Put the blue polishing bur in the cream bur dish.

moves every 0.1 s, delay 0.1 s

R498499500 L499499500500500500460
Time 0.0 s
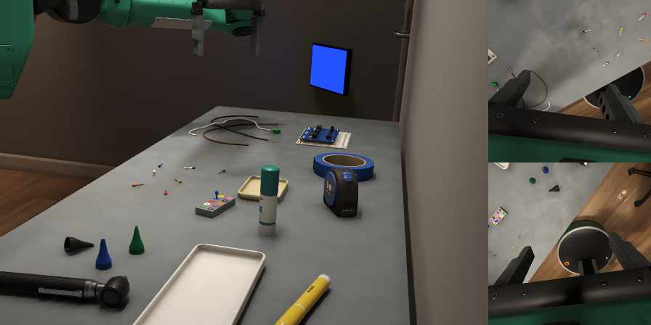C517 R432512426501600499415500448110e345486407 L491532522499600500415499448110e495513607

L499500492500500500460
L499501478500500500460
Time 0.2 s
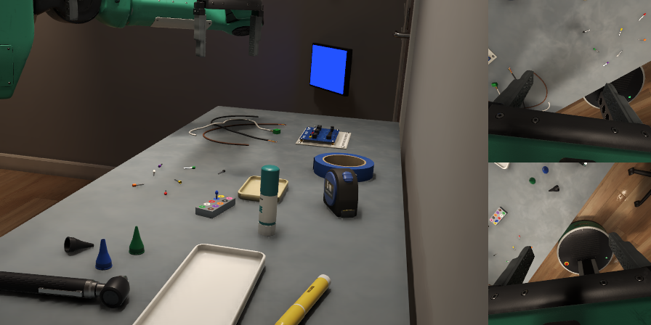C517 R432512426500600499415500448110e345486407 L491532521499600500415499448091e495513607

L499503465500500500460
R498499500 L499505456500500499472e497408468
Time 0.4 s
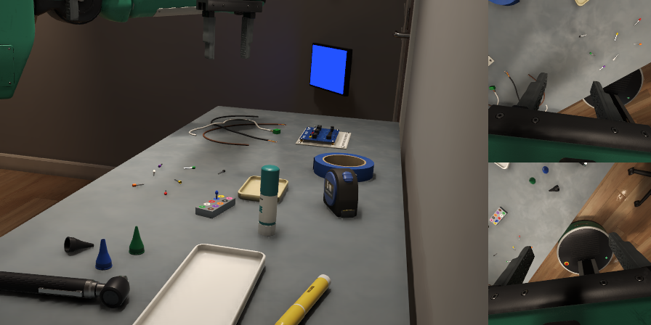C517 R432512426500600499415500448110e345486407 L491533516499600501415499448053e495500607

L499507450
L500510446
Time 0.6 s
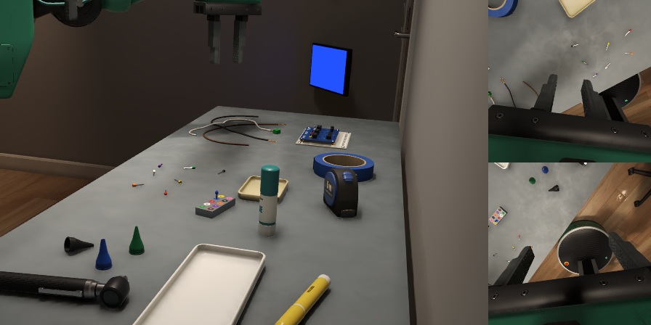C517 R432512426500600499415500448110e345486407 L491534506500600502415501448036e493479601

L500513445
L499517447
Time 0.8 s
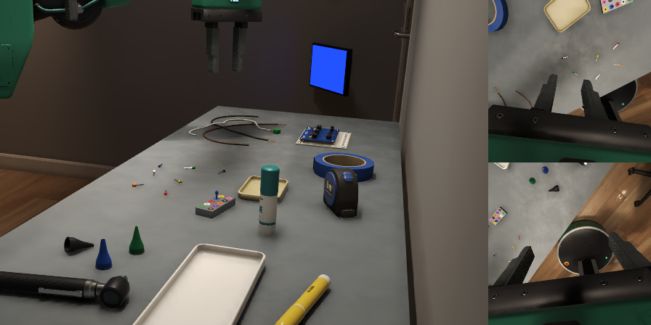C517 R432512426500600500415500448110e345486407 L491537495500600502415501448036e493467589

L498521448
L499525450
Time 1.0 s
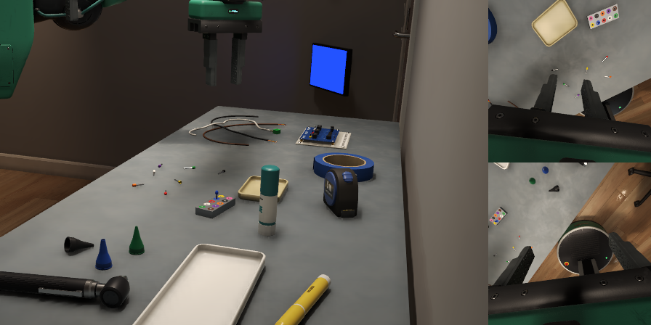C517 R432512426500600499415500448110e345486407 L491540486500600502415501448036e494460575

L499530454
L499536460
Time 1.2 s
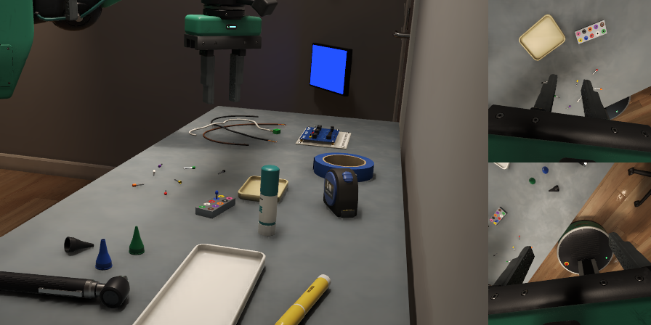C517 R432512426500600499415500448110e345486407 L491547473500600502415501448036e494458563

L499540468
L499541478
